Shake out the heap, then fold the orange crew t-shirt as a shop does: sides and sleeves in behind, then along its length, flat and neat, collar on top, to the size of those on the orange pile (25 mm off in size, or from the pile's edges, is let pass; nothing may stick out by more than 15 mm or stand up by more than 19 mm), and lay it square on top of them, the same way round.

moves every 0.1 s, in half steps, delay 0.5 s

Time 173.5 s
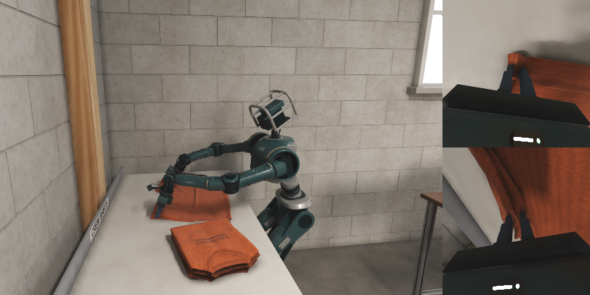C513 R411677722443582500582557499012e490630780 L416681626466594501504500600012e508629609

R500502500500500500503
R500500500
R500500500500500500495
hold
hold
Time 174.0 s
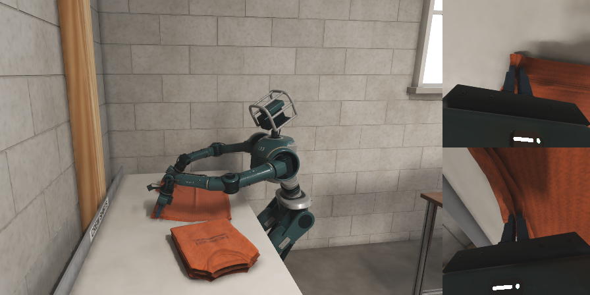C513 R411677722442582500582558499005e490630780 L416681626465594501504500600008e508629608

hold
hold
hold
hold
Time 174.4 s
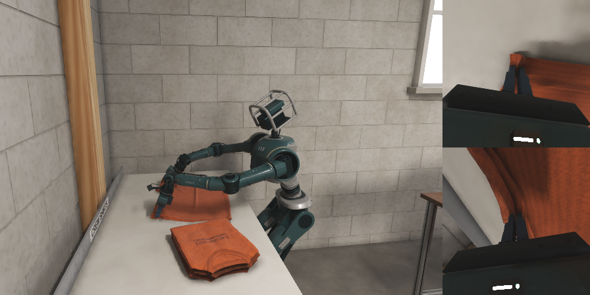C513 R411677722442582500582558499004e490630780 L416681626465594501504500600008e508629608

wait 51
R498502501
hold
hold
hold
R503490501 L502498499
R504480500 L502490499
R507472501 L501484497
R507474501 L501480497
R507474501 L504480498
R507474501 L503480501
R507474501e497480504 L502482499
